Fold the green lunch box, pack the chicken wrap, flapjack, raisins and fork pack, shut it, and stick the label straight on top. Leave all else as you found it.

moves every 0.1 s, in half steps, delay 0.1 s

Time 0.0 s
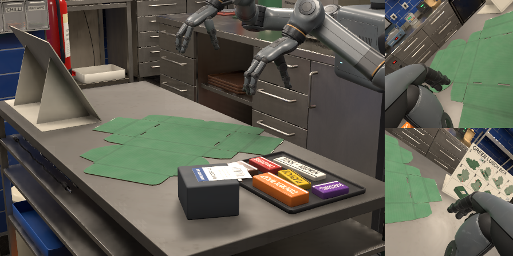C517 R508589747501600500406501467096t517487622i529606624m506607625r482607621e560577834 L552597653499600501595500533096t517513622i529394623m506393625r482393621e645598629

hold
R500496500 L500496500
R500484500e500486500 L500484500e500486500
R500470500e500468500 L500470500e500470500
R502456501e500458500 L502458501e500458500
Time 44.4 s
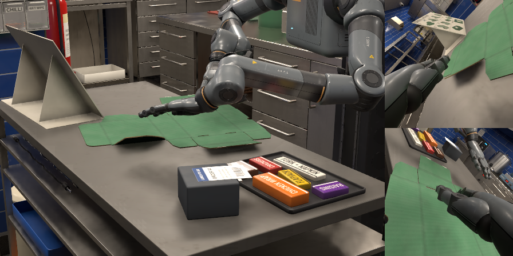C517 R522629721496599487471486405036t574588583i533638601m506643611r480624614e540574839 L490624628467594504574528439028t558397574i533358597m506347601r478356597e609594626

Rt493505498m500503497r499506493
Rt495503498e506508501
Re522532499
Rm500499500e538556497
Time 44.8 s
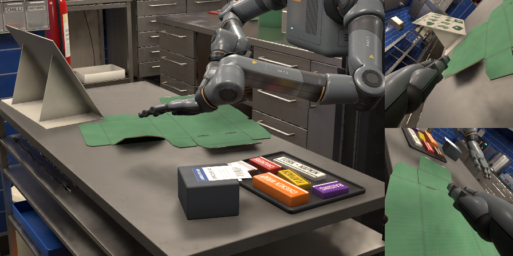C517 R522629721496599487472486405028t559603574i533643596m506651604r478644597e541575839 L490624628467594504574528439028t558397574i533358597m506347601r478356597e609594626

R502500501e549566493
Rm500499500e554568487
Rm500504494e556568481
Re561568475
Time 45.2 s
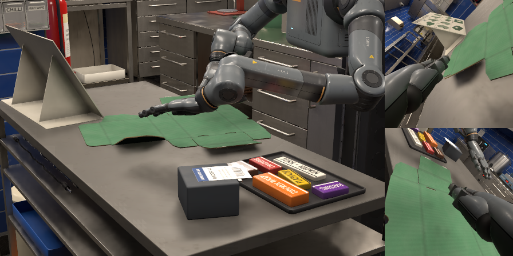C517 R522629721496599486472486405026t558603574i533643596m506647608r478644597e550588838 L490624628467594504574528439028t558397574i533358597m506347601r478356597e609594626

Re565568465
R502502501e560560463
Re536534477
Rm500499500
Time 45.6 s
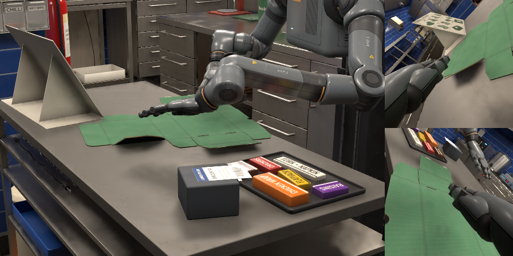C517 R523629721496599486472486405027t558603574i533643596m506650606r478644597e564602832 L490624628467594504574528439028t558397574i533358597m506347601r478356597e609594626

Rm500503496
hold
hold
R524534524501502498500 L491536492
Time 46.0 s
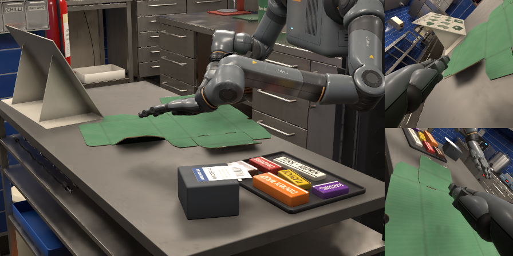C517 R522629721496599486472486405027t558603574i533643596m506649606r478644597e565603831 L490624628467594504574528439028t558397574i533358597m506347601r478356597e609594626

R546568544501504498500 L481572483502502501500
R545574542500504500500m500499500 L477584483502504501500
R530562526m500503496 L476574490
R512550512502502501500 L474562504498502499500
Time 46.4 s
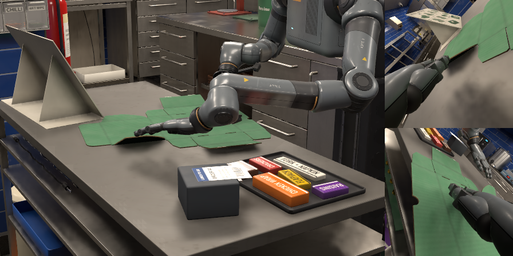C517 R529640728496599486469486406027t558603574i533643596m506649607r478644597e576601837 L487636625467594505573529438028t558397574i533358597m506347601r478356597e604596629

R503542503 L474550519
R502542501m500503496 L473530527
R501544503 L477516527
R501538503i500499500m500496504r500499502 L485506515
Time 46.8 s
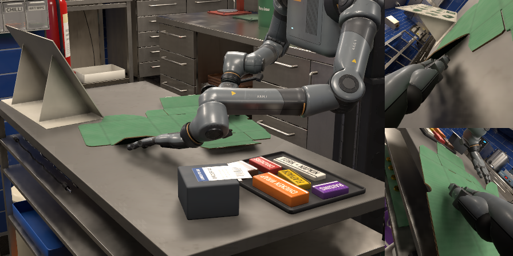C517 R531648729493598483469482407031t558603574i534645594m506656597r478645595e582601837 L481647629467594505572528437028t558397574i533358597m506347601r478356597e597597633

Ri500498502m500496505r500499502
Ri500496504m500495505 L496502498
Ri499495506m500495505r500497504
Ri499494507m500494506
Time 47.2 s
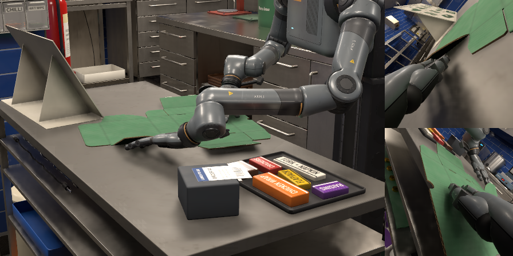C517 R531649728492598481469479407032t558603574i534646592m506658595r478647593e583601838 L480648631467594505573528437028t558397574i533358597m506347601r478356597e596598634

Ri499494508m500493506r500496505
L496502498
Ri499493509 L495504498
Ri499493508m500491509r501495506 L495504498
Ri499493509m500492509
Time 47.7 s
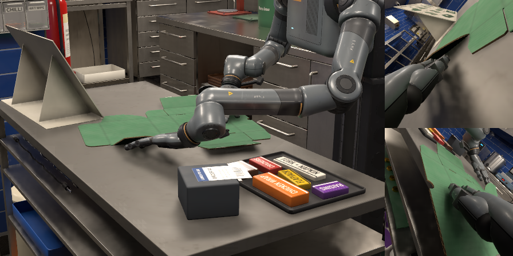C517 R531649728492598481469479407032t558603574i534646592m506657594r478647593e583601838 L479648630467594505573528437028t558397574i533358597m506347601r478356597e595598634

Ri499492509m500492510r501494507
Ri499491510m500492510r501493507
Ri499492509m500491511r501493508
Ri499490511m500491511r501492508 L493502506
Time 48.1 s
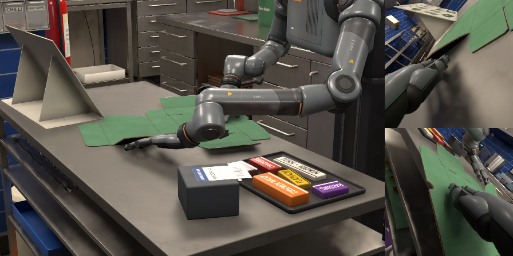C517 R531649728492598480469479407031t558603574i534645593m506656596r478646595e583601838 L479648630467594505573528437028t558397574i533358597m506347601r478356597e595598634

Rm500491511r501492508 L484502521
Ri499490511m500490511r501492509 L477502533
Ri499490511m500490511r501492508 L474502539502500501500
Ri499490511m500490511r501492509 L474498539503504503500
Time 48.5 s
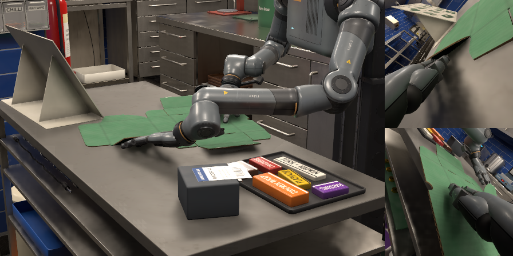C517 R531649728492598480469478407030t558603574i533644595m506655598r478645596e583601838 L476648635467594505573528437028t558397574i533358597m506347601r478356597e593598636

Ri499490511m500490511 L475492537509512510500
Ri499490510m500490511 L481474533510520511500
Ri499490510m500490511 L494450528508524508500i500497497
Rm500492510 L511430520504526502500i500497496
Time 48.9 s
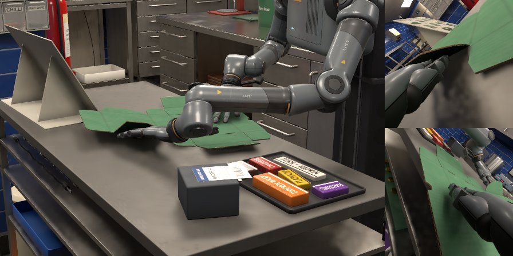C517 R531648728492598479469478408029t558603574i533643596m506654599r478644598e583601838 L472644643463592513564536432027t558397574i533360599m506347601r478356597e589598638

Rm500490511r501494506 L526424516502530496500i500496496
L537422516500534491500i500496496
L547426518497534488500i500497496
Rm500489511 L557434521494534484500t500500499i500499499e509466465
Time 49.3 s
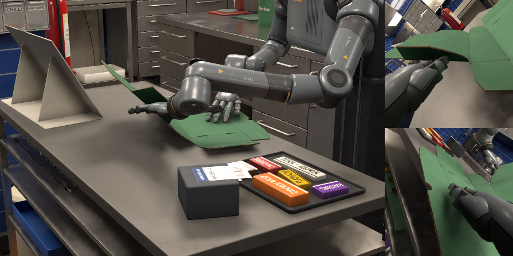C517 R531648728491597479469478408029t558603574i533643597m506654600r478643598e583601838 L479628646469593521549534420029t558397574i533357596m506347601r478356597e589594633

Ri499491509r501495505 L568446524490532478500i500501501
Rm500489512 L577460523487528475500i500502501
L580478526488526473500t499499500i500500499
Rm500488512 L580498526492522473500t502500500i500497495
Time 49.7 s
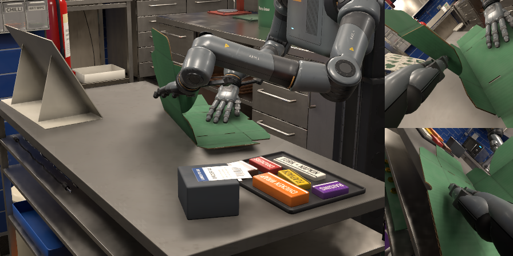C517 R531648728492597479469478408029t558603574i533643597m506654600r478643598e583601838 L493618651486597519536523409028t557397574i533358598m506347601r478356597e592587626

Ri499491508m500490511r501496505 L577520528495512472500t499500500
L568534523495504472500t501500500i500498498
Rm500489511 L555544520496502474500i500501501
Ri499490509m500489511r500496504 L542546514496502479500t501500500i500501502
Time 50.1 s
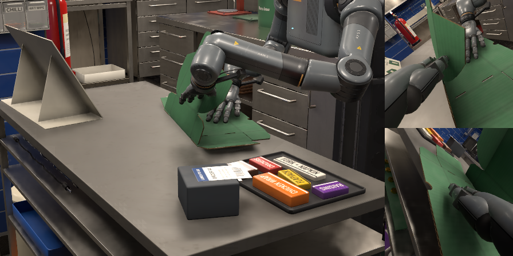C517 R531648728492597479469478408029t558603574i533643596m506655600r478644598e583601838 L512621657509599514530511405029t558397574i534355592m506347601r478356597e598587624

Ri499490510 L531548509496502485500
Ri499489510m500487512 L522540505i500502502
Rm500487513 L517536505497502497500t500501500i500501501
Rm500486513 L512524503i500501501
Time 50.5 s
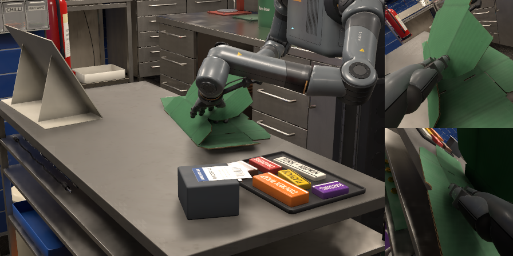C517 R531648728492597479469478408029t558603574i533642596m506654600r478644598e583601838 L518629659518598512530507405030t559397574i534354592m506347601r478356597e602589624

Ri499489510 L504516502t499500500i499504506
Ri499490510
Rm500486514r500497503 L499506502i499506508
Li499506508m500501502
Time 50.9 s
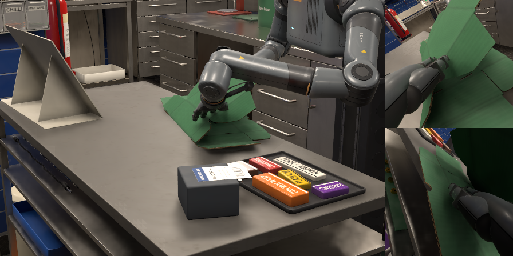C517 R531648728492597479469478408028t558603574i533642597m506653600r478643598e583601838 L520632659518597513530508405031t558397574i534353591m506346600r478356597e603590624

Li499505506
Rr500498502 Li499506507m500501501
Li499506508m500501501
Ri499491510 L485490494497502503500m500501501
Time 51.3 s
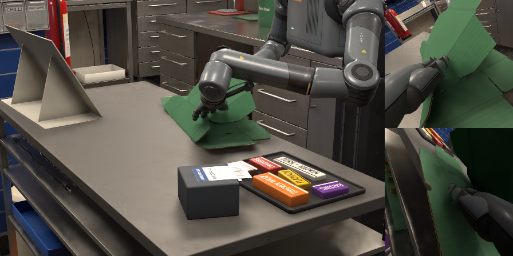C517 R531648728492597479469478408028t558603574i533642597m506654600r478643598e583601838 L520632659518597514530508405030t558397574i534354592m506347602r478356597e604590624

Rm500485514 L464462482497500507500i499507509m500500499
Ri499492509 L441448476500500515500i499506507
Ri499492508m500485515 L425454476502500525500i499504504m500496496
Rr500498502 L423472477503496528500
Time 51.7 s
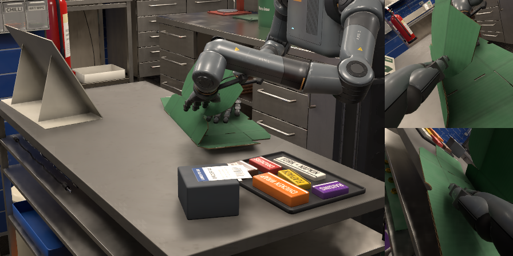C517 R531648728492597479469478408029t558603574i533642597m506654600r478644598e583601838 L512624656510598515530511405025t558397574i533360600m506350605r478356597e599588624

Rm500484515 L428488479506490527500m500496495
Rm500484515 L434502482507486525500t499500500i500499498m500499499
L438512482507482523500i500496496m500501501
Rm500484515 L454514486506486516500i501496495m500501500
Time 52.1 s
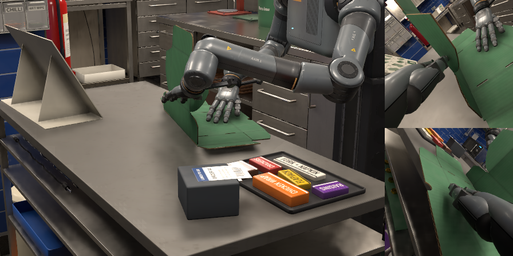C517 R531648728492597479469477408029t558603574i533642597m506654601r478643598e583601838 L496621652490598519534521408027t557397574i533361600m506346600r478356597e594588626

hold
Rm500483515 L492504499499498502500t502500500m500500499
Lm500500501
Ri499493507 L498502499m500500501
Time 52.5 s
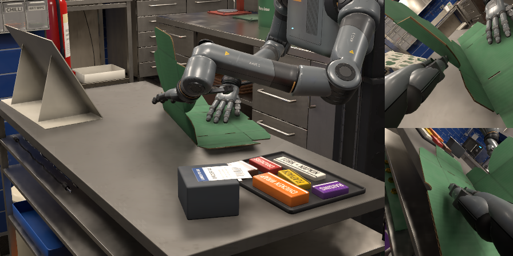C517 R531648728492597479469477408028t558603574i533642597m506653601r478643598e583601838 L492623651484597520537525411028t557396574i533358596m506347601r478356597e593590628

R499520502 L504502476t502501500
R496504494m500483516 L514502438
R498488490r500499502 L521502413500502500500t500500501
R499476493m500484514r500501499 L521502407
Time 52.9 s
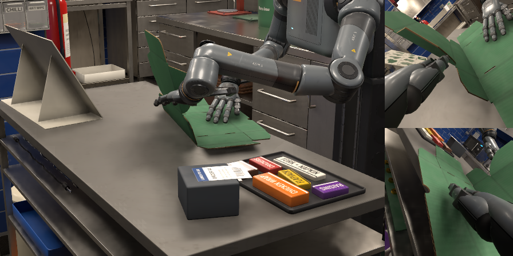C517 R530646727493598481469480407025t558603574i533638601m506649605r478642599e582601837 L494623643484597520537525411029t559397574i533358596m506347601r478356597e594589627

R497468512513496495500i499496503r500502498 L526498415
R494462539511488496500i501505495m500493506 L538492429498502499500
R483466569508478497500i501507493m500500501e454422560 L560482459494502499500
R469472591505468498500i501507493m500510491e443384575 L579470493489502500500
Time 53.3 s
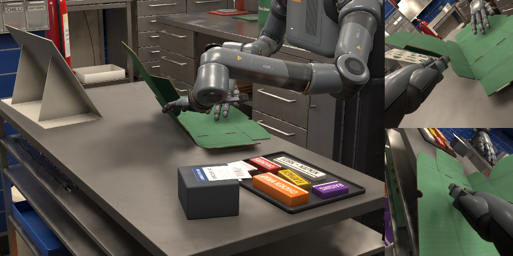C517 R530640730495599486472486405017t558603574i532636604m506637616r478644598e577598840 L500622627484597520536525410029t558397574i533358596m506347601r478356597e596585623

R465476594505464498500m500513488e442366568 L595464518485502500500e610488474
R467478584505468498500m500511489e451376546 L604460526485502500500
R475484557503478499500m500506493 L598460536485502500500
R490492524 L583464550486500498500
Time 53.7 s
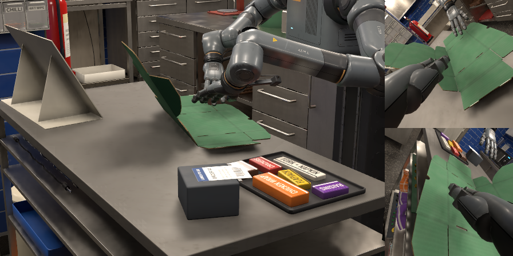C517 R523635751499599489498489401027t558603574i533642597m506651603r478644597e566572854 L522613628483598509535514407029t558397574i533358596m506347601r478356597e617582618

Rm500501499 L554470572485500495500
R499502502 L519476591485500494500
L499486576489500495500
L496494538
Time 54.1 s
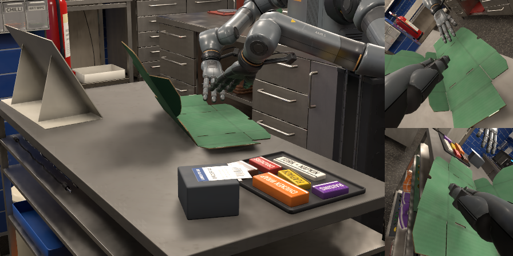C517 R522634752500599489500489401028t558603574i533642597m506653601r478644597e565568855 L531607644486599497535502406029t558397574i533358596m506347601r478356597e630578617

hold
hold
hold
hold
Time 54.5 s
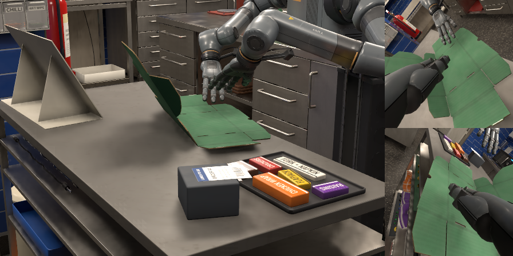C517 R522634752500599490499490401028t558603574i533642597m506653602r478644597e565568855 L531607646486599496535501406029t558397574i533358596m506347601r478356597e629578617

hold
R497502501
hold
L500500500
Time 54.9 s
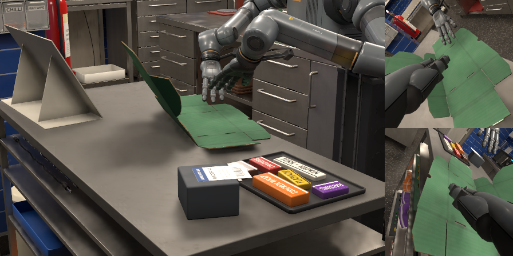C517 R522635752500599489499489401028t558603574i533642597m506653602r478644597e565568855 L531607646486599496535501406029t558397574i533358596m506347601r478356597e629578617

hold
hold
Li500500501
Lt511509505i499505507m500503503
Lt522535522i498516516m500514512r501506506
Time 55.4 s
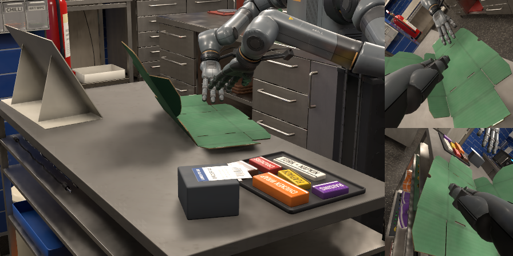C517 R522635752500599489499489401028t558603574i533642597m506653602r478644597e565568855 L531607646486599496535501406029t559397575i533357597m506347602r478356597e629578617

Lt512564539i497525520m500530519r502515513
Lt476586544i497530520m500534518r502521516
Lt444580528m500530510r502523515
Lt450550511r502518509
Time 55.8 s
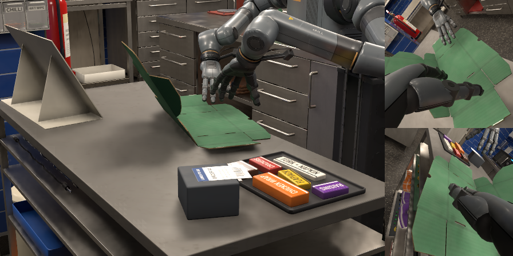C517 R522635752500599489499489401028t558603574i533642597m506653602r478644597e565568855 L531607646486599496535501406073t562473620i530386620m506381622r480374612e629578617

Lt472528498m500508501r502515506
Lt487513497
Lt492506498 B498500500
Lt495502499 B489500500
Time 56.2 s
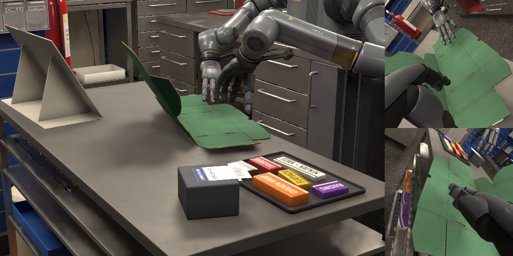C517 R522635752500599490499490401028t558603574i533642597m506653602r478644597e565568855 L531607646486599496535501406096t520512622i529395624m506393624r482392620e629578617

B474500500
B460500500
B454500500
B458500500
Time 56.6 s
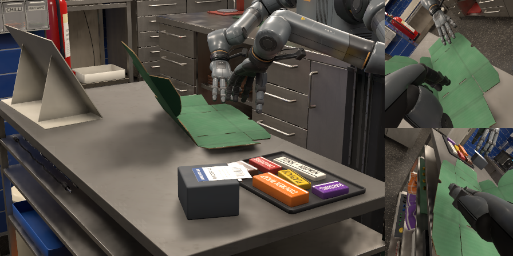C517 R533635756500599490499490401028t558603574i533642597m506653602r478644597e574568858 L542607650487599496535501406096t517513622i529395624m506393625r482393621e638578620

B471500500
hold
R488506497
hold
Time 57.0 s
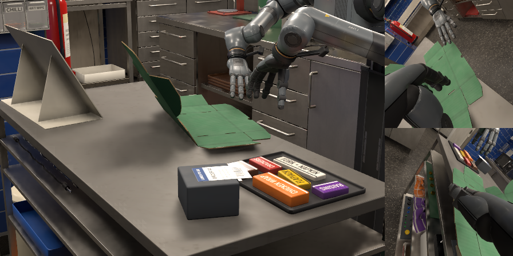C517 R544634760499599489499489401028t558603574i533642597m506653602r478644597e587568862 L553607654486599496535501406096t517513622i529395624m506393625r482393621e650578624

hold
hold
hold
hold
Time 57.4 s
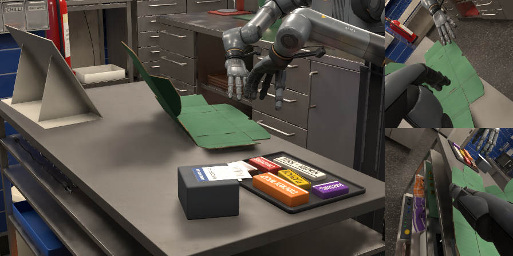C517 R543635759500599489499489401028t558603574i533642597m506653602r478644597e586568862 L552607653486599496535501406096t517513622i529395624m506393625r482393621e650578623

hold
hold
hold
hold
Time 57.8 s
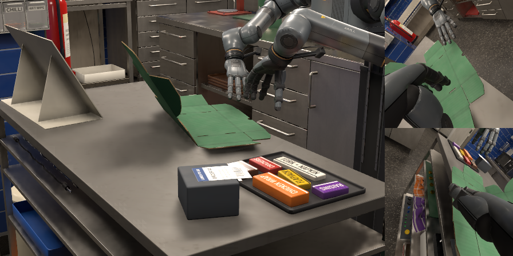C517 R543635759500599490499490401028t558603574i533642597m506653602r478644597e586568862 L551607653487599496535501406096t517513622i529395624m506393625r482393621e650578624

R500496500 L500496500
R500484500e500484500 L498484499e500484500
R500468500e500466500 L500468500e500466500
R500454500e500456500 L502454501e500456500
